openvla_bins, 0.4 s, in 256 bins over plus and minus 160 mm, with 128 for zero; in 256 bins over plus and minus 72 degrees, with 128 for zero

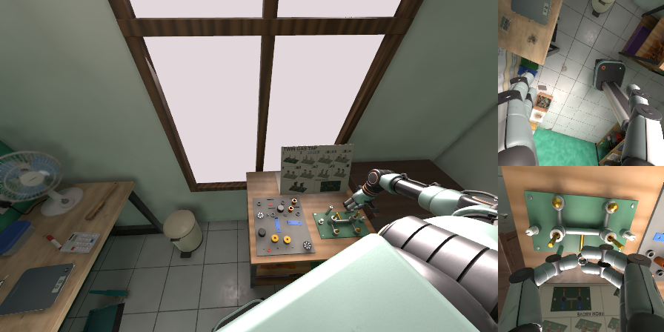R 501 214 811, -7 70 71, -98 8 -17, 2, tips 0 -12 129, 12 8 131, -12 7 131. L -554 218 263, 0 68 73, 90 -32 30, 126, tips 0 75 145, 12 -74 147, -12 -74 147. Base. Head -26 46. Camera 862, 0 -70 -72

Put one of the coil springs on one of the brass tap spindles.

161 134 131 128 131 132 0 128 128 128 128 128 128 128 128 128 128 128 128 128 128 128 255 128 128 128 128 128 128 128 128 128 128 128 128 128 128
